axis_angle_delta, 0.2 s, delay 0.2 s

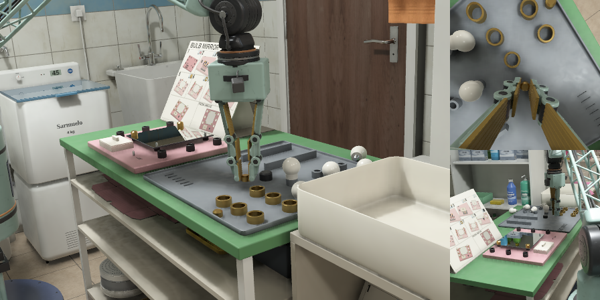R 486 -901 46, 0 0 -100, -71 70 0, 18. Base. Camera -164 -1891 430, 50 82 -27, 84 -53 -7

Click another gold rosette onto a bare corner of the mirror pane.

position: 1.5 5.0 4.4; rotation: 0.06 0.06 1.00 1.8; gripper: 0.9
base: 0.0 0.0 0.0
